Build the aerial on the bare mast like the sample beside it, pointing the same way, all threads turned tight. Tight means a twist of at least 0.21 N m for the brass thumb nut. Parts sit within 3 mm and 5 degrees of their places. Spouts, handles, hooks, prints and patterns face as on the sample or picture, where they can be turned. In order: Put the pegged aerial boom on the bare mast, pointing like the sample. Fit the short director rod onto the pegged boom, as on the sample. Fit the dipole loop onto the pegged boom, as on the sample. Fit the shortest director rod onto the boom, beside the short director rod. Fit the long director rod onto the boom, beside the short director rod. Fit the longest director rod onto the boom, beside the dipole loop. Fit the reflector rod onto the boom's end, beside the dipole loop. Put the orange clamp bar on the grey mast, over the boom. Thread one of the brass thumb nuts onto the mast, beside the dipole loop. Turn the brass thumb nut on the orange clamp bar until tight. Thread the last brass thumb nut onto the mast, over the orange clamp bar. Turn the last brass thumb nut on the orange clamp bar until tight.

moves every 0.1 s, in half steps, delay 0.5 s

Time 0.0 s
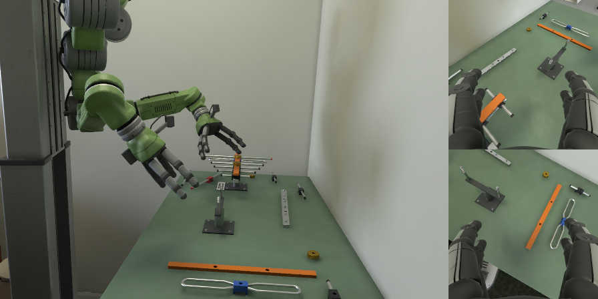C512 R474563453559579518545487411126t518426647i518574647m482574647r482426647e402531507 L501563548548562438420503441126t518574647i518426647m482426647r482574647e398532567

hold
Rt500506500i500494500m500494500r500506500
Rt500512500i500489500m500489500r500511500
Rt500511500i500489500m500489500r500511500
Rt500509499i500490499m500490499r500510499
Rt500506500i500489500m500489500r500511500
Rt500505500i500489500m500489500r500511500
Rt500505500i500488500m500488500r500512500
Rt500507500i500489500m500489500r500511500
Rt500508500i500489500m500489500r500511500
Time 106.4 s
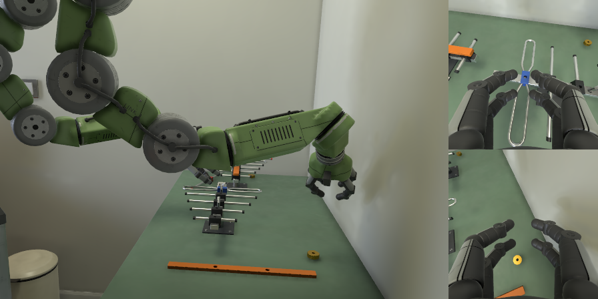C512 R569567465527571565592500461026t518479647i518521647m482521646r482479647e477530408 L492577523575566510513500401017t518518646i518484646m482484646r482517646e381535474

L478520559502460498500i500499500
L478520559502460498500
L479520561500460500500
L479520561500460500500
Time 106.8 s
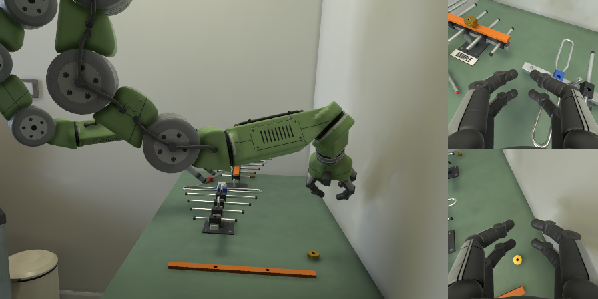C512 R569567465528570565592500461026t518479647i518521647m482521646r482479647e477530408 L487582538568566533544500410019t518518646i518483647m482483646r482517646e381536474

L478520559502462500500
L478520561502462500500
L477518565502462500500
L476516571502468500500
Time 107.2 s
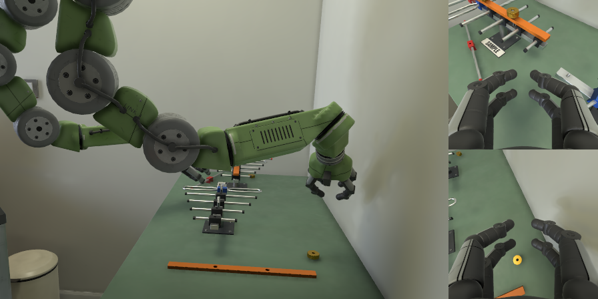C512 R569567465528571565592500461026t518479647i518521647m482521646r482479647e477530408 L483586550558565549565500424020t518518646i518482647m482482647r482518646e382536475

L476512569500476500500
L481506552
L487502530500496500500
L492500511
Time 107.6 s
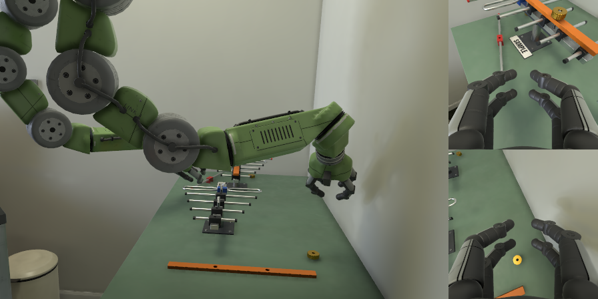C512 R569567465528571565592500461026t518479647i518521647m482521646r482479647e477530408 L478590564542565564584500445020t518518646i518482647m482482647r482518646e388538479

L496498501
hold
hold
L501504504
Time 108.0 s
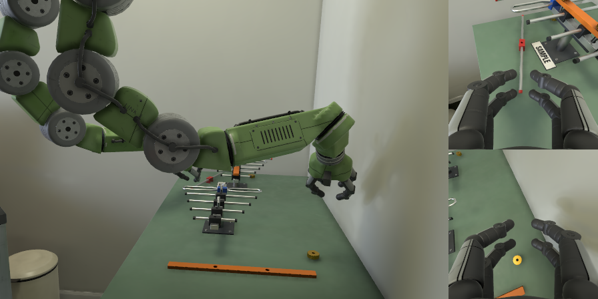C512 R569567465527571565592500461026t518479647i518521647m482521646r482479647e477530408 L473593577532565569591500457020t518518646i518482647m482482647r482518646e394538485

L503510509
L506520515502500500500
L507530517
L506532515
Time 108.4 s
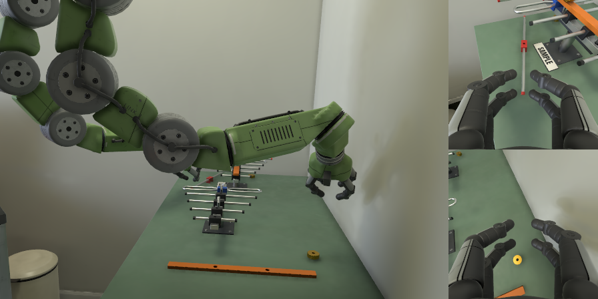C512 R569567465528570565592500461026t518479647i518521647m482521646r482479647e476530408 L473593578532565569591500458020t518518646i518482647m482482647r482518646e395538485

L503528509t500497500i500503500m500503500r500498500
L501520504t500495500i500505500m500505500r500495500
L500514502t500495500i500505500m500505500
Lt500495500i500505500m500505500r500495500
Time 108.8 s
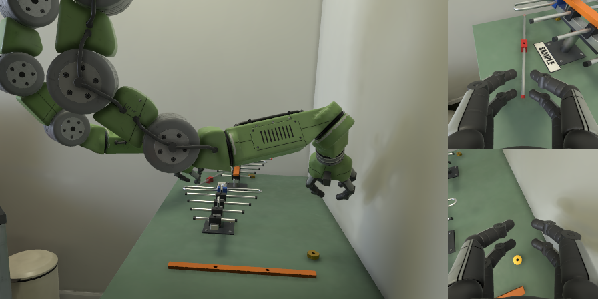C512 R569567465528571565592500461026t518479647i518521647m482521646r482479647e477530408 L474596580532564570591501458020t518518646i518482647m482482647r482518646e396538487

Lt500495500i500505500m500505500r500495500
Lt500495500i500505500m500505500r500495500
Lt500495500i500505500m500502500r500498500
Lt500495500i500505500m500500499r500500499
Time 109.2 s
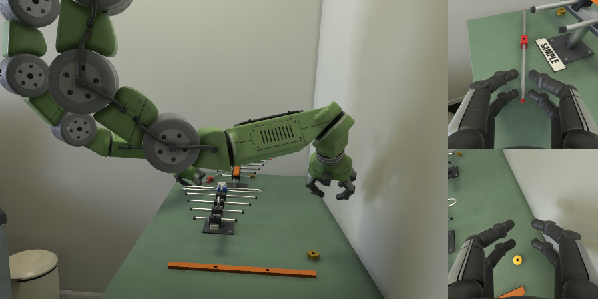C512 R569567465528571565592500461026t518479647i518521647m482521646r482479647e476530408 L475602582532564570591501458011t518513647i518486647m482486647r482514646e400538490

Lt500498499i500504498m500506498r500494498
Lt500492495i500513493m500516493r500484493
Lt500498498i500505497m500508497r500492497
Lt500499499i500503498m500506498r500494498
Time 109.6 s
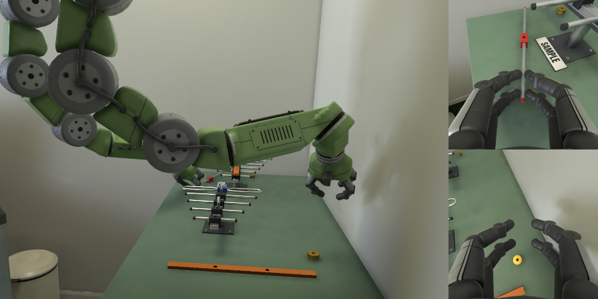C512 R569567465528571565592500461026t518479647i518521647m482521646r482479647e477530408 L475603582532564570591501458000t518507647i518492647m482489647r482511647e400538490

hold
L496500497
L495500493i500503499
L494498487
L490498474
L484498461
L480498452
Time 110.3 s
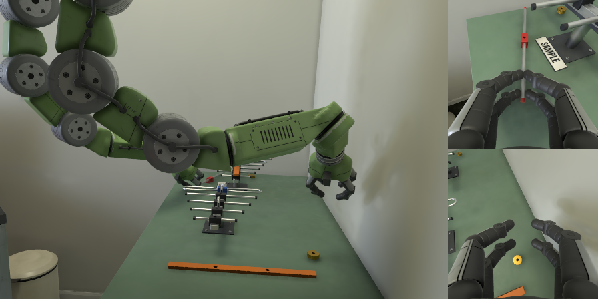C512 R569567465528571565592500461026t518479647i518521647m482521646r482479647e477530408 L475603582532564570591501458000t518506646i518493646m482490647r482510647e400538490

L479498446
L477500441
L479500444
L480500450
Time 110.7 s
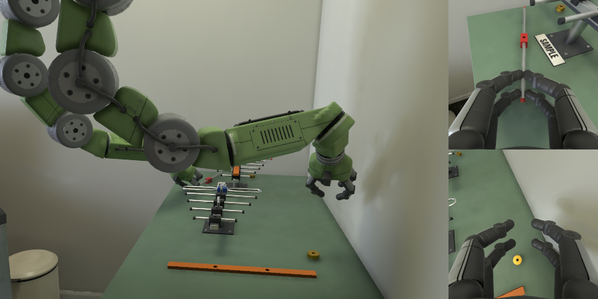C512 R569567465527571565592500461026t518479647i518521647m482521646r482479647e477530408 L474603578532564570591500458000t518506646i518493646m482490647r482510647e398539488

L483500459
L487500469
L493500481
hold
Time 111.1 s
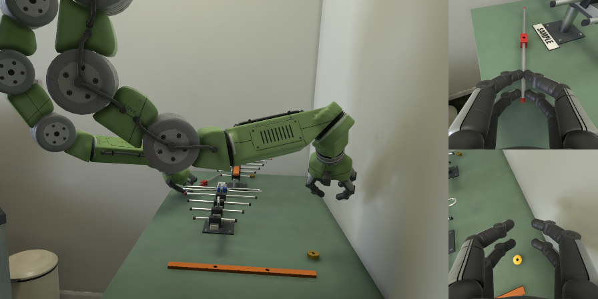C512 R569567465528570565592500461026t518479647i518521647m482521646r482479647e477530408 L469603565532564570591501458000t518506646i518493646m482490647r482510647e388540479

hold
hold
hold
L496498499r500494498
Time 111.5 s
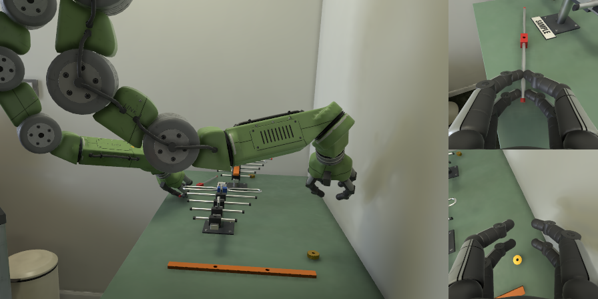C512 R569567465527571565592500461026t518479647i518521647m482521646r482479647e477530408 L466603558532564570591501458000t518506646i518493646m482490647r482510647e384540476

Lt500501499i500500499m500503498r500497498
Lt500507500i500494500m500497499r500503499
Lt500511501i500489501m500493500r500507500
Lm500492500r500507500
hold
Lm500498500
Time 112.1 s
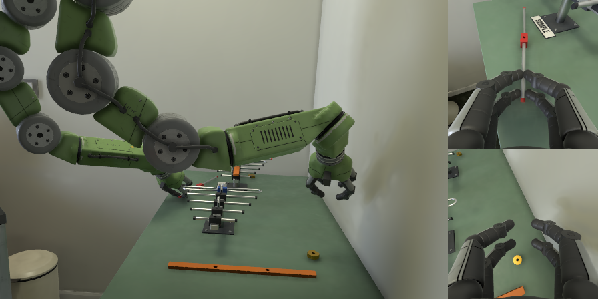C512 R569567465527571565592500461026t518479647i518521647m482521646r482479647e477530408 L466603558532564570591501458000t518506646i518493646m482490647r482510647e383540475

hold
hold
L498490498
L497478495
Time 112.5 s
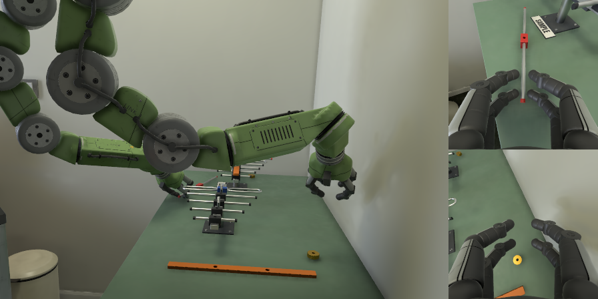C512 R569567465528571565592500461026t518479647i518521647m482521646r482479647e477530408 L466603558532564570591501458016t518516647i518485646m482484646r482516646e383540475

L497464493
L498454500t500503500i500497500m500497500r500502500
L510458526498500502500t500505500i500495500m500495500r500504500
L523468555493498503500t500504500m500496500
L534478577491498505500
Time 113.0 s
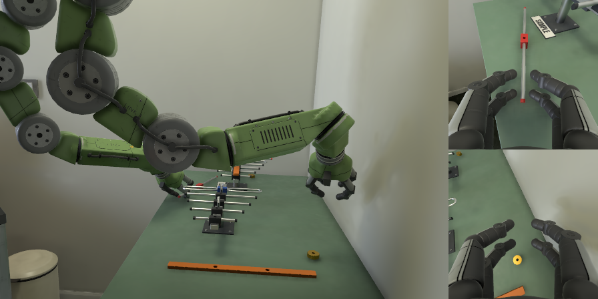C512 R569567465528571565592500461026t518479647i518521647m482521646r482479647e477530408 L466602558532564570591501458020t518518647i518482647m482482646r482518646e383540475

L539488584489500504500
L534494577491500503500
L526496563493500503500
L517496543
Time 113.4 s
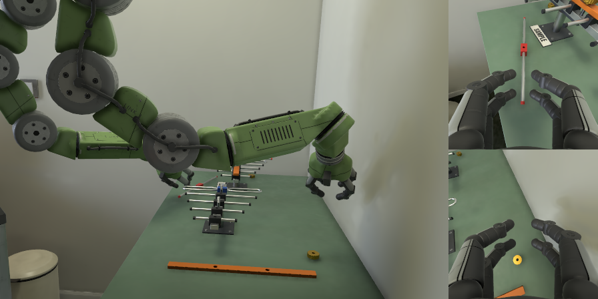C512 R569567465528570565592500461026t518479647i518521647m482521646r482479647e477530408 L467594559532565569591501458025t518521647i518480647m482480646r482520646e383539475

L510494526
L502496511
L500498502
hold
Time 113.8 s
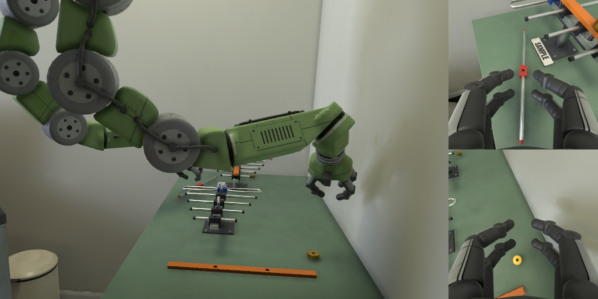C512 R569567465527571565592500461026t518479647i518521647m482521646r482479647e477530408 L475591576529570565591500458029t518522647i518477647m482478647r482522646e397536487

hold
hold
hold
L500504502
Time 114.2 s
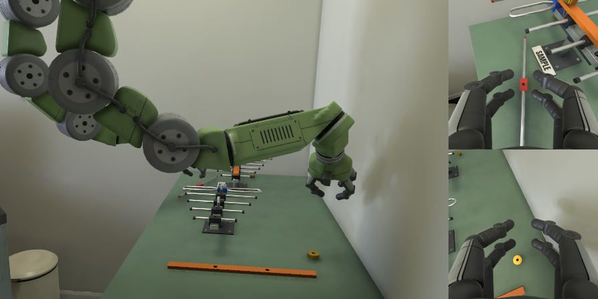C512 R569567465528570565592500461026t518479647i518521647m482521646r482479647e476530408 L478591583529572564591501458029t518522647i518477647m482478647r482522646e402535492

L501512506
L504524511498500500500
L508534515
L504536513
L503532509t500497500i500503500m500503500r500498500
L499524504t500495500i500506500m500505500r500496500
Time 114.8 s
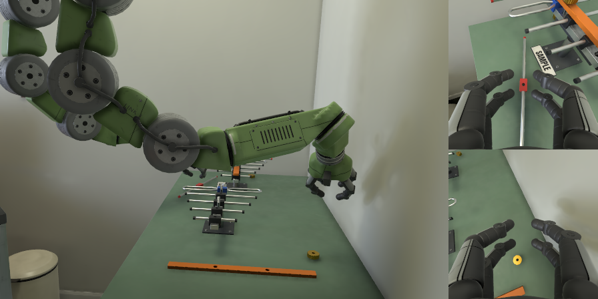C512 R569567465528571565592500461026t518479647i518521647m482521646r482479647e476530408 L478592583529572564591501458029t518522647i518477647m482478647r482522646e403535493

L498514502t500495500r500496500
L498508500t500495500i500506500m500505500r500496500
Lt500495500i500506500m500505500r500496500
L498498498t500495500i500506500m500505500r500496500
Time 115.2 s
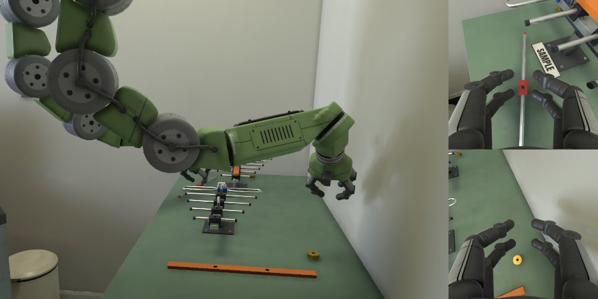C512 R569567465528571565592500461026t518479647i518521647m482521646r482479647e476530408 L479599586529572563591500458029t518522647i518477647m482478647r482522646e406535496

Lt500495500i500506500m500505500r500495500
Lt500495500i500506500m500500499r500501500
Lt500495500i500506500r500501500
Lt500495500i500506500
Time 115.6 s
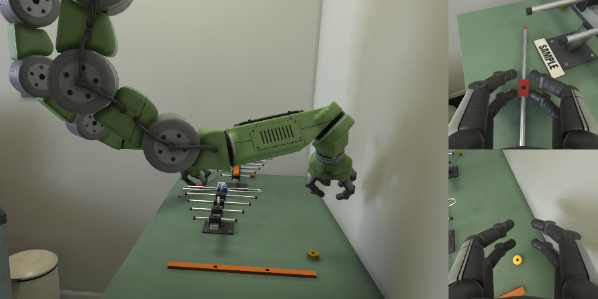C512 R569567465528570565592500461026t518479647i518521647m482521646r482479647e476530408 L480602586529572563591500458017t518517647i518483647m482483647r482518646e407535497

Lt500498499i500504498m500504499r500495498
Lt500493495i500512493m500514495r500485494
Lt500491495i500515492m500516494r500483494
Lt500498499i500503498m500505499r500495499
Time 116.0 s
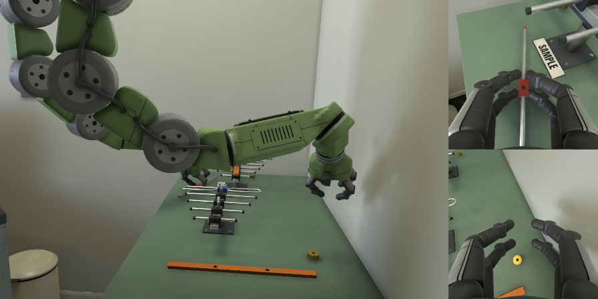C512 R569567465528571565592500461026t518479647i518521647m482521646r482479647e476530408 L480602586529572563591500458004t518510647i518490647m482485647r482517647e406535497

L496494501t500499500i500502499
L487488504
L479480507t500499499
L470474509
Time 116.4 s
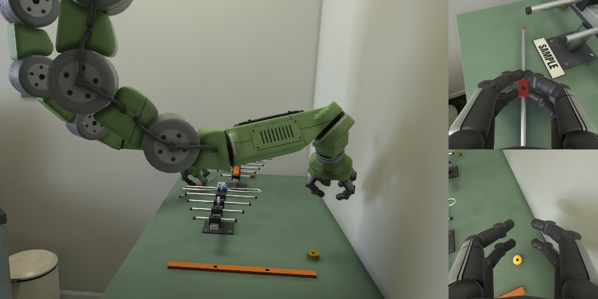C512 R569567465528571565592500461026t518479647i518521647m482521646r482479647e476530408 L480602586529572563591500458000t518507646i518495646m482486646r482515646e406535497

L463470512
L462470512
L463468514
L465468514t500497499
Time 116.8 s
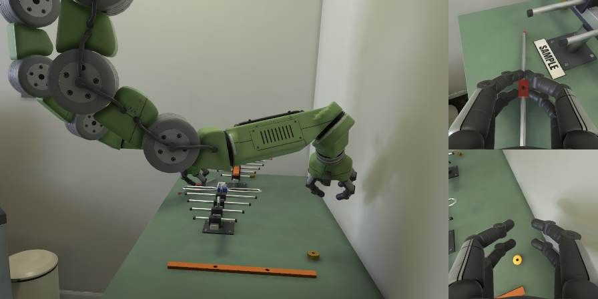C512 R569567465527571565592500461026t518479647i518521647m482521646r482479647e476530408 L479601587529572563591500458000t518507646i518494646m482485647r482516647e406535497

L465468514
L463470512
L467466503500502500500
L476462486500504500500
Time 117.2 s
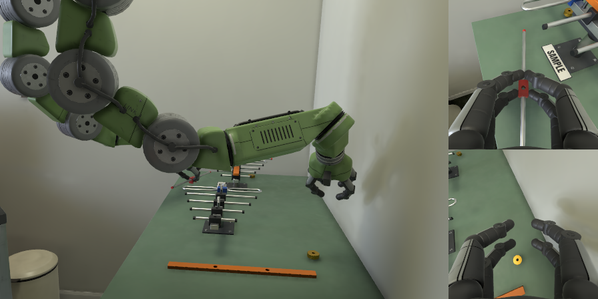C512 R569567465527570565592500461026t518479647i518521647m482521646r482479647e476530408 L472595589529572563591500458000t518508646i518494646m482485647r482516647e401535495

L489462468500512500500
L504464450500524500500
L514466443500532500500
L517470448500534500500
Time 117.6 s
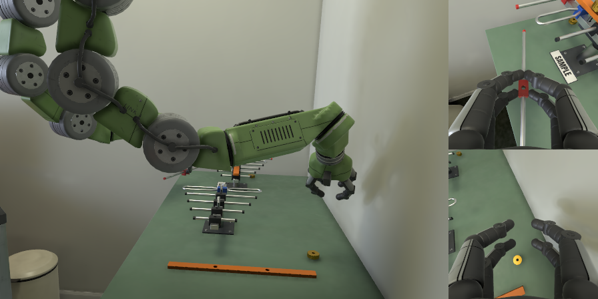C512 R569567465527571565592500461026t518479647i518521647m482521646r482479647e477530408 L463588592529572563591500458000t518507646i518494646m482485647r482516647e396535492

L516474452500536500500
L518474454500538498500
L518474454500538498500
L516474454500536500500
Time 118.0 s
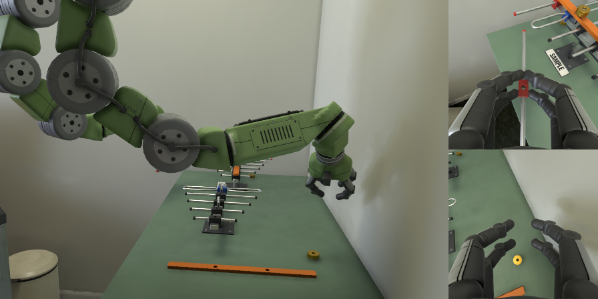C512 R569567465528571565592500461026t518479647i518521647m482521646r482479647e477530408 L462581586535572560586500449000t518507646i518494646m482485647r482516647e392534488

L516478454498536500500
L518478454498538500500
L518482452500538500500
L520484453500536500500
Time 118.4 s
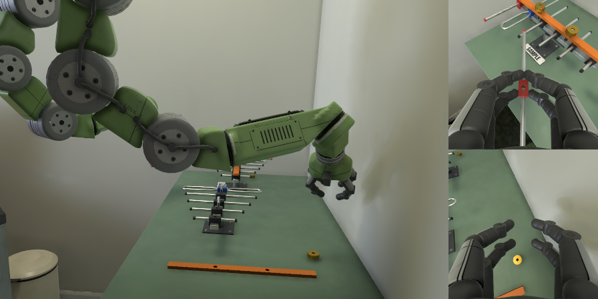C512 R569567465527571565592500461026t518479647i518521647m482521646r482479647e477530408 L467574573551572547567500426000t518507646i518494646m482485647r482516647e388533482

L520486453498536500500
L520488451498538500500
L520494451500538500500
L521502449500536500500
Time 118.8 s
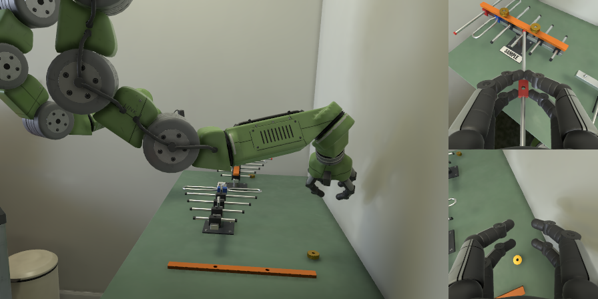C512 R569567465528571565592500461026t518479647i518521647m482521646r482479647e477530408 L471570564561572533548500412000t518507646i518494646m482485647r482516647e387533481

L521514447498534500500
L519528446498530500500
L516532454500520500500
L509528469500510500500
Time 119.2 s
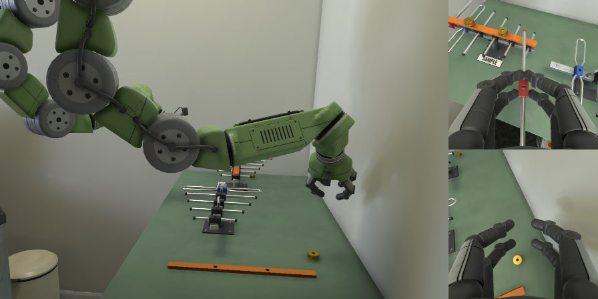C512 R569567465528571565592500461026t518479647i518521647m482521646r482479647e477530408 L476567553567572516523500403000t518507646i518494646m482485647r482516647e388532482

L505516485
L501508494
L498502498
hold
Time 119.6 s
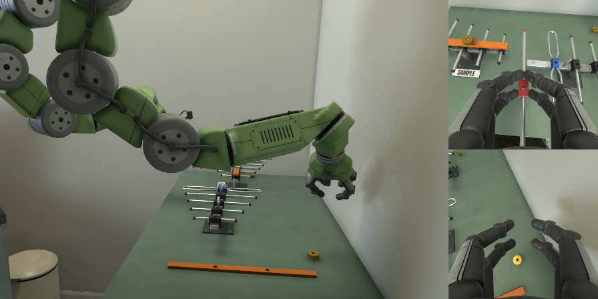C512 R569567465528571565592500461026t518479647i518521647m482521646r482479647e477530408 L481571540569572497496500400000t518507646i518494646m482485647r482516647e389532482

hold
L504498499
L514498498500502498500
L529498499
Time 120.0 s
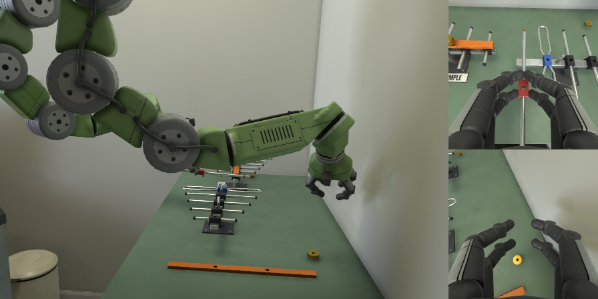C512 R569567465528571565592500461026t518479647i518521647m482521646r482479647e477530408 L483574537569572496493500400000t518507646i518494646m482485647r482516647e388533482

L541500497498500498500
L552500495499500496500
L556504493499500494500
L551506496501500494500
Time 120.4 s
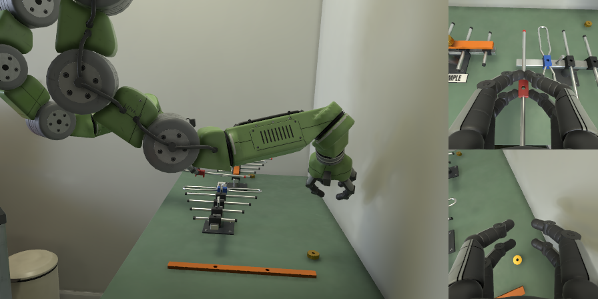C512 R569567465528571565592500461026t518479647i518521647m482521646r482479647e477530408 L483575537569572496493500400000t518507646i518494646m482485647r482516647e389533482

L541510497
L527512496
L512516498
L502516498500500498500
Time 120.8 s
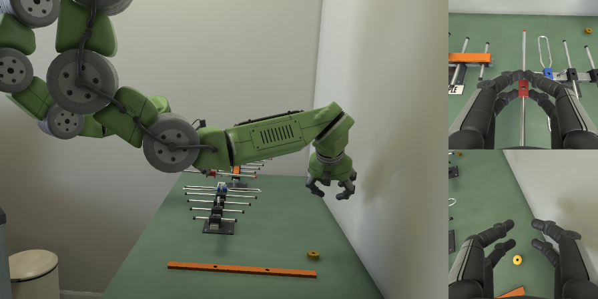C512 R569567465528571565592500461026t518479647i518521647m482521646r482479647e477530408 L495575536571570494493500400000t518507646i518494646m482485647r482516647e395533486

L498516498
L498514500
L498512500
L498514500
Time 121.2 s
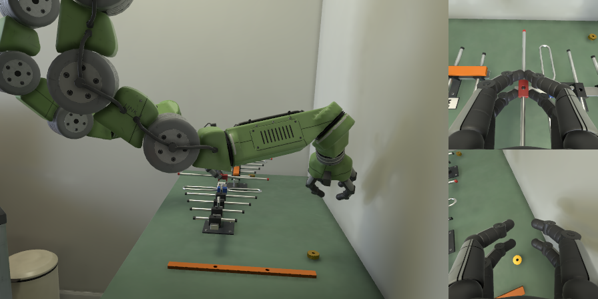C512 R569567465528571565592500461026t518479647i518521647m482521646r482479647e477530408 L502578536572569495492500400000t518507646i518494646m482485647r482516647e398533488

L498512500
hold
hold
hold
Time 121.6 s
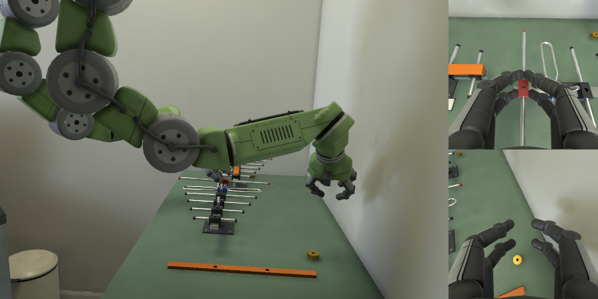C512 R569567465528570565592500461026t518479647i518521647m482521646r482479647e476530408 L502581536573569495492500400000t518507646i518494646m482485647r482516647e398534489

R491500494500498500500 Lm500505498
R484500489498494502500 Lt500501500i500500499m500503498r500497498
R480502486494486501500 L496488499t500508500i500492500m500498499r500501499
R480502488491480503500 L492476499t500513501i500486501m500494500r500504500
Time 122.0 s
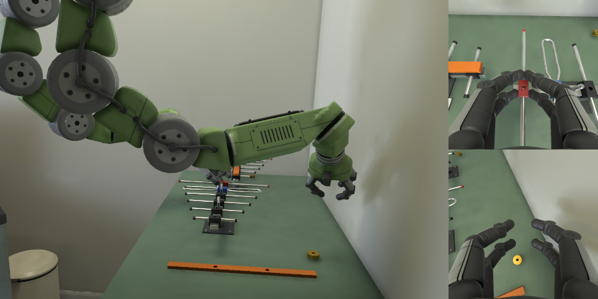C512 R569567465528571565592500461026t518479647i518521647m482521646r482479647e477530408 L502583536572569495492500400000t518507646i518494646m482485647r482516647e398534489

R480506486489474504500 L487462504t500511501i500486501r500505500
R478506486487470504500 L480456511500498500500m500496501
R478506486488470502500 L464458534500494500500i500496500
R478506486486468502500 L448470558500492502500m500499500
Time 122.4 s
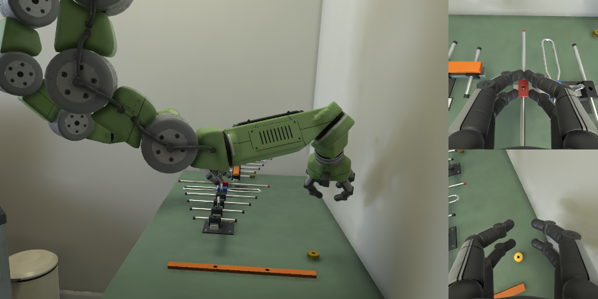C512 R567567463525572565593500464026t518479647i518521647m482521646r482479647e476530407 L502583536572569495492500400000t518508646i518494646m482485646r482516646e398534489

R478506488486468502500 L437478571500488502500
R478506488486468500500 L434484576500482502500
R478506488486468500500 L434486580500480502500
R476506486486470500500 L436486578500480500500
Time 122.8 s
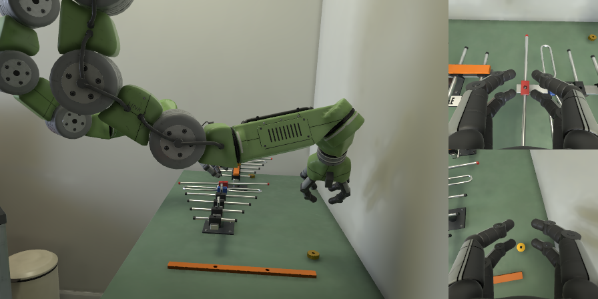C512 R562569460509578562599500486026t518479647i518521647m482521646r482479647e480528408 L498574539573569496495500400025t518521647i518479647m482479647r482521646e396533488

R478506486488474498500 L434488578500480502500
R478506488490476498500 L434488578500478502500
R480504488492484499500 L434490578500478502500
R482500489496492499500 L436490576502480502500
